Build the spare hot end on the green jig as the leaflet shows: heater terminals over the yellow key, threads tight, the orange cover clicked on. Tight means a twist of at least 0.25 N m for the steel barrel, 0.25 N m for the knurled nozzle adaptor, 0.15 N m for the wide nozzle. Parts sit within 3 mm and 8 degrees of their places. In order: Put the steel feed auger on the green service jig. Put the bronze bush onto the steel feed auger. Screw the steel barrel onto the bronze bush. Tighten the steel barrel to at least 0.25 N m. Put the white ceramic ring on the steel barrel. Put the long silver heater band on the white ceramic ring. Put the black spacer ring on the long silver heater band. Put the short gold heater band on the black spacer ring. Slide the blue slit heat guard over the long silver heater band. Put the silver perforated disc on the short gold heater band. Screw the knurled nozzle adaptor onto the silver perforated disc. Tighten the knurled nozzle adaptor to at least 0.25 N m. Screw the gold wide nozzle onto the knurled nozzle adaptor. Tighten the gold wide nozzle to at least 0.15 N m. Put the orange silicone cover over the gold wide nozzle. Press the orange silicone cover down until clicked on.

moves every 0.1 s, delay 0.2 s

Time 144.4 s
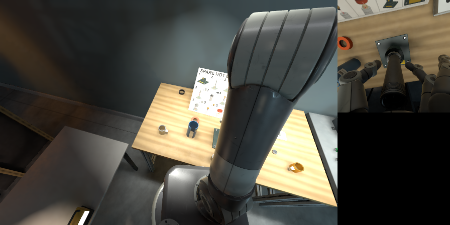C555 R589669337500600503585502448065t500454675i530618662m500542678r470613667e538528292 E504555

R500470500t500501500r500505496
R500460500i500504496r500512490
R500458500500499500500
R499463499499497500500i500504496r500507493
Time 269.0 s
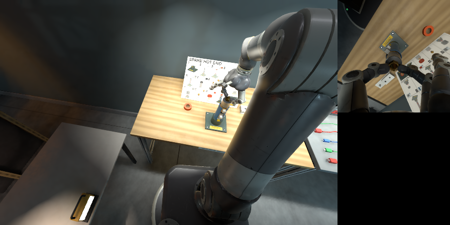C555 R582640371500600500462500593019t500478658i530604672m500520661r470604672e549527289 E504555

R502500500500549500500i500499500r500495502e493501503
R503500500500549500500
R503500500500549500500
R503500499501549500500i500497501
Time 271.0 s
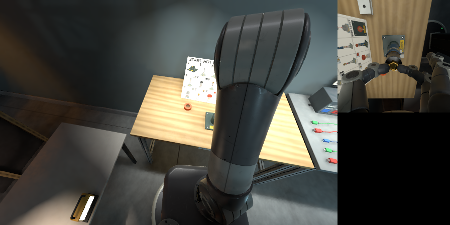C555 R583640371500600501464500407018t500478658i530594676m500519661r470595676e533530295 E504555

R500500501499528500500
R500500501500508500500
hold
hold
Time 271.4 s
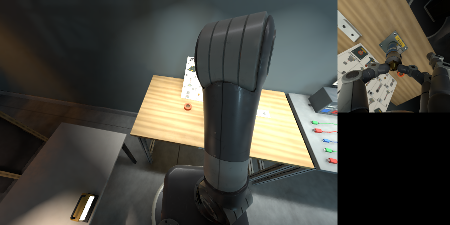C555 R583640370500600500420500440018t500478658i530594676m500519661r470595676e527532298 E504555

R500500501500498500500t500508496m500487493
R500500501500496500500t500502499m500496498e495503503
R500500501500496500500t500499500m500501500e493504504
R500500501500492499500t500497500m500502500e497502502
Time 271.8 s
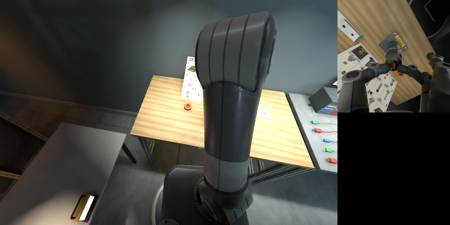C555 R582640371500600500421500439018t500478658i530594676m500519661r470595676e527532298 E504555

R501501500500474499500t500495500m500504500
R501500500500455500500t500494500i500502499m500506500r500502499
R501500500500447500500t500496500i500515492m500506499r500515492
R500500500500446500500i500520489m500503499r500520489
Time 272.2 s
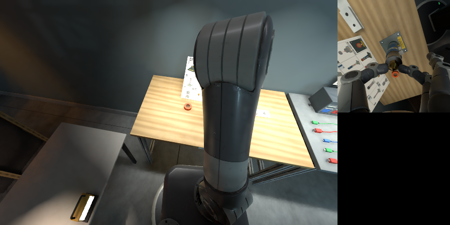C555 R582640371500600500435500424022t500476658i530594676m500521661r470595676e527532298 E504555

R499499500500447500500i500520488r500520488
R500499500500448500500i500516489r500515489
R500500500500448500500i500510492r500510492
R500500500500449500500i500506495
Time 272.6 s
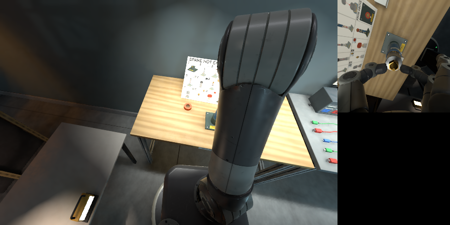C555 R582640371500600500512500401030t500472658i530613666m500526660r470614666e535530295 E504555

R500500500500450500500i500502498r500503497
R500500500500450500500i500504496
R500500500500451500500i500503497r500501499
R500500500500451500500i500504497
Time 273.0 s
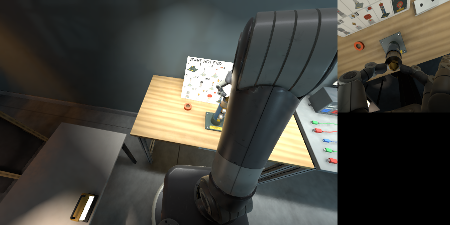C555 R582640371500600500580500440031t500472658i530622659m500526660r470623658e539528292 E504555

R501500500499451500500i500504496
R500500500499452500500i500502498
R500500500500451500500
R500499499500451500500
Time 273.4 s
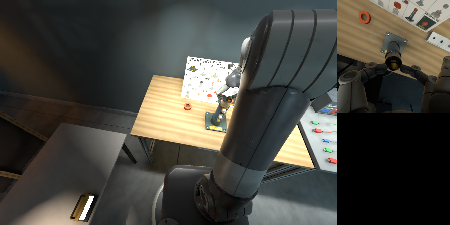C555 R582640371501600500597500523031t500472658i530625657m500526660r470624657e543528291 E504555

R500499500500451500500
R500500500500451500500
R500500500499451500500
R500500500499451500500
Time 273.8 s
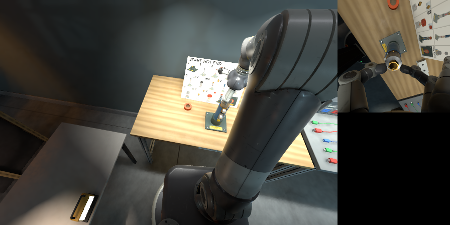C555 R582640371501600500553499585031t500472658i530625657m500526660r470624657e545527290 E504555

R501500500500451500500
R501500500500454500500
R500500500500459500500
R500500500500462500500
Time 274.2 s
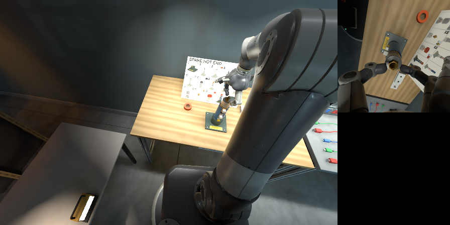C555 R582640371501600500479500598031t500472658i530625657m500526660r470624657e547527289 E504555

R500500500499460500500
R500500500499456500500
R500500500500454500500
R500500500500454500500
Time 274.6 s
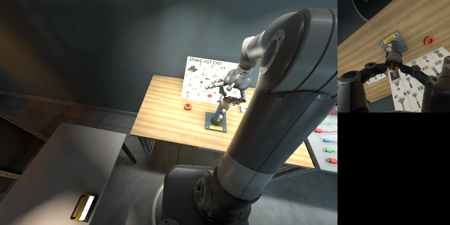C555 R582640371500600500425500566031t500472658i530625657m500526660r470624657e549527289 E504555

R500499500500454500500
R500500501500453500500
R501500500500454500500
R500500500500466500500
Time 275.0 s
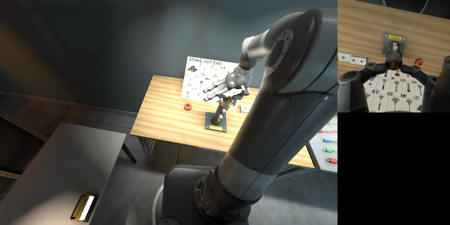C555 R582640371500600500400500499031t500472658i530625657m500526660r470624657e551527288 E504555

R500500500500481500500
R500500500500489500500
R500500500500491500500
R500500500500491500500
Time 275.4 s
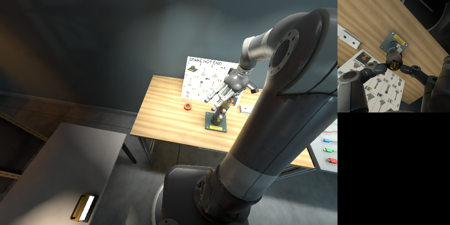C555 R583640371500600500411500455031t500472658i530625657m500526660r470624657e552527288 E504555

R500500500500490500500
R500500500500490500500
R500500500500490500500
R500499500500490500500
